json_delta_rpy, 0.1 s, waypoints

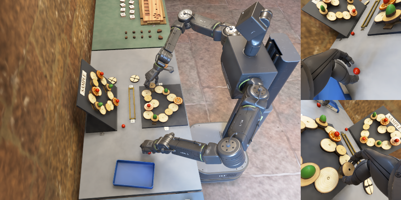R 506 -139 63, 0 0 -100, 86 51 0, 40, tips 13 13 104, 20 66 105, 5 66 105, -8 36 47, -18 35 43. L 552 281 35, 0 0 -100, -87 50 0, 33, tips 12 -16 104, 20 -62 105, 5 -62 105, -8 -34 55, -18 -33 50. Base. Camera 598 868 1259, -5 -60 -80, -100 7 1

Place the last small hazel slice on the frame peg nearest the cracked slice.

{"right": {"position": {"x": 0.1, "y": 0.4, "z": -8.2}, "rotation": {"roll": 0.0, "pitch": -0.1, "yaw": 0.4}, "grip": 0.32, "thumb": {"thumb_x": 0.3, "thumb_y": 13.2, "thumb_z": -2.1}, "index": {"index_x": -0.6, "index_y": -6.3, "index_z": -1.1}, "middle": {"middle_x": 0.1, "middle_y": -5.9, "middle_z": -1.4}, "ring": {"ring_x": -0.2, "ring_y": 0.0, "ring_z": -0.1}, "little": {"little_x": 0.4, "little_y": -0.4, "little_z": 0.3}}, "left": {"position": {"x": 0.1, "y": 0.1, "z": -7.1}, "rotation": {"roll": -0.1, "pitch": 0.2, "yaw": 0.0}, "grip": 0.42, "thumb": {"thumb_x": -0.1, "thumb_y": 0.7, "thumb_z": 0.0}, "index": {"index_x": 0.7, "index_y": 0.0, "index_z": 0.0}, "middle": {"middle_x": -0.1, "middle_y": -0.6, "middle_z": 0.0}, "ring": {"ring_x": 0.0, "ring_y": 0.1, "ring_z": -0.5}, "little": {"little_x": 0.2, "little_y": 0.0, "little_z": 0.1}}, "base": {"forward": -0.2, "left": 0.0, "turn_left": 0.0}}
